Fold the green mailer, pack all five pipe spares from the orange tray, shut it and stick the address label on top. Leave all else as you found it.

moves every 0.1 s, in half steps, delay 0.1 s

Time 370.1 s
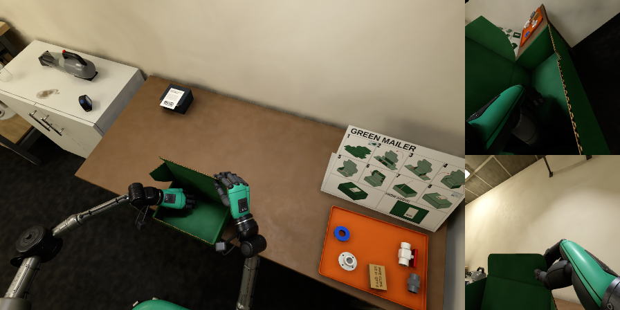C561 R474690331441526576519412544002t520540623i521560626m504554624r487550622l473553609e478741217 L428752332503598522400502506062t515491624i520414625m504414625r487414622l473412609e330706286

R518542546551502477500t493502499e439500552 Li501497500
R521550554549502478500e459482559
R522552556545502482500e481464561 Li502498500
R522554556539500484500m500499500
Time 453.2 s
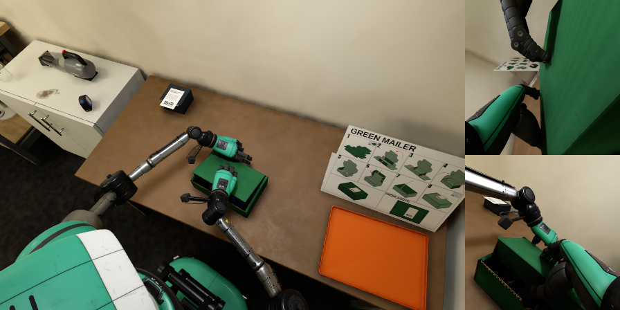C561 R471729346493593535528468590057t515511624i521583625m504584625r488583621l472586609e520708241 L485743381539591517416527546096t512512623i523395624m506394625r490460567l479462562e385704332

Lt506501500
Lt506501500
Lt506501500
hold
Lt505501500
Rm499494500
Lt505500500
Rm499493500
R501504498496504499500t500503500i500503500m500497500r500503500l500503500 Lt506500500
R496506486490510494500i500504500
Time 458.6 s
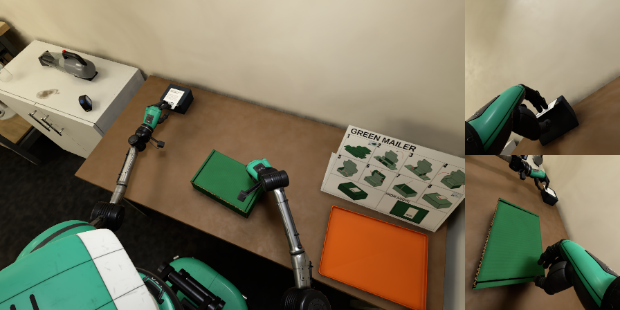C561 R505724343509600501453503588021t515529624i521565625m504565625r488565622l472567610e530692243 L403738445532557575478582447018t516469624i524436625m506435625r490460565l479461559e372722314

L514500536t499501500i500501500m500501500r500500501
L510500522t500496499i500502500m500501500
Lt501492498i499503499m500503499r500499498l500500498
Lt500501500i500499500m500500501r500500501l500500501
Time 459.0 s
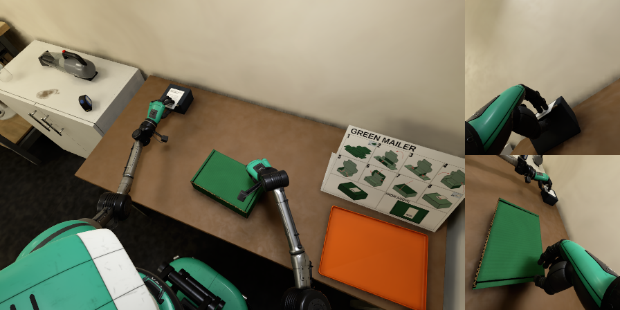C561 R505724343509600501453503588021t515529624i521565625m504565625r488565622l472567610e530692243 L406738450532557575478582447014t516466623i523438625m506436624r490460565l479461559e377718320

Lt500497500i500501500m500502500r500500499l500500499
Lt500494498i500503499m500504499r500500497l500500498
Lt501487496i499507498m500507497r500500497l501500497
Lt499504502i500499501m500500501r500500502l500500502
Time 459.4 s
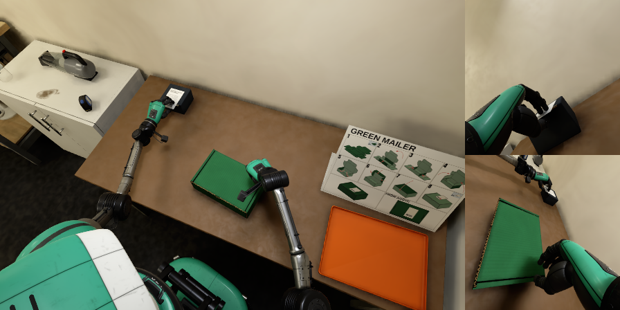C561 R504724343509600501453503588021t515529624i521565625m504565625r488565622l472567610e530692243 L405738450532557576478582447004t516459621i523441624m506439624r490460563l479461557e377718320

Lt499509503i501495501m500498501
Lt500503501i500499500m499500500r500500502l500500502
Lt501493497i500504498m500504498r500500497l500500498
Lt501486495i499508498m500508497r500500497l501500497
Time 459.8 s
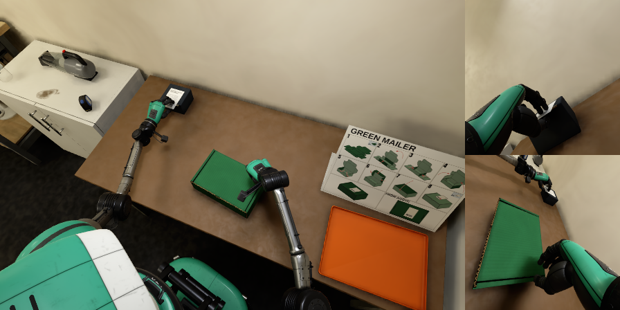C561 R504724343509600501453503588021t515529624i521565625m504565625r488565622l472567610e530692243 L405738450532557576478582447005t516459622i523440624m506439624r490460564l479461558e377718320

Lt500494499i500503500m500505499r500500497
L500502500t500502501m500503499r500500497l501499497
Lt500502501m499503499
Lt500498500i499503500m500504499r500499498
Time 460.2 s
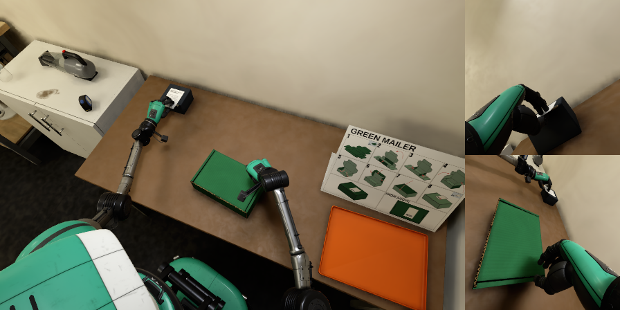C561 R504724343509600501453503588021t515529624i521565625m504565625r488565622l472567610e530692243 L405738450532557576478582447003t516458622i523441624m506440624r490460561l479460555e377718320

Lt500496499i499503499r500499498l500499498
Lt501493498m500505499
Lt501493498i500505499m499506498r499499498
Lt501493497m499507497l500499499
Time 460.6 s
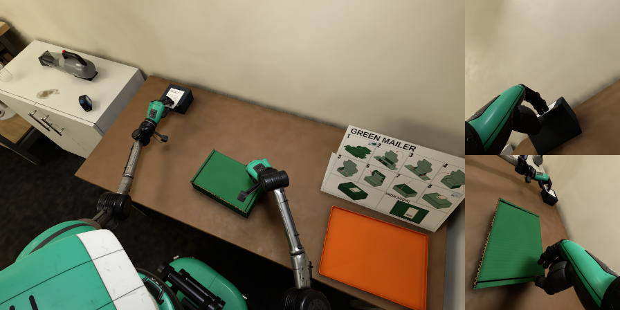C561 R504724343509600501453503588021t515529624i521565625m504565625r488565622l472567610e530692243 L405738450532557576478582447001t516457622i523442624m506441625r490459559l479459553e377718320

L500502503t501492497i499506498m499508497r499499498l500499499
L500486500t501491497i499507498m500508497l500499498
L497470497t501491497r500499498
L497458495i499506498e455502494
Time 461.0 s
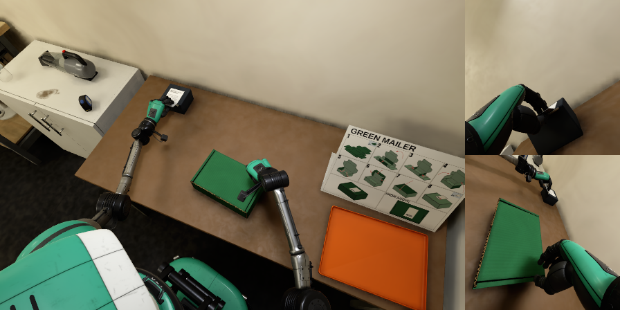C561 R505724344509600501453503588021t515529624i521565625m504565625r488565622l472567610e530692243 L405735450532558575478582447000t516456622i523445624m506444624r490458557l478458551e374719319

R498498499 L496456492t501491496m500506498r500499499e451498496
L500472494t501495498m500502500e470496498
Lt501497499i500503499m500500501e490498499
hold
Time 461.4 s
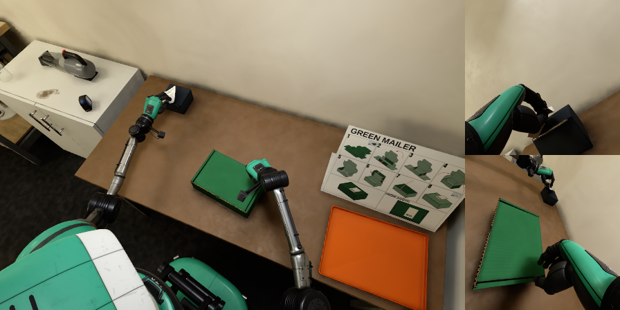C561 R504724343509600501453503588021t515529624i521565625m504565625r488565622l472567610e530692243 L405729449531558576478582447000t516455622i523445624m506446624r490457556l478458551e368718319

hold
Lt500495498m500502499
hold
L500498497
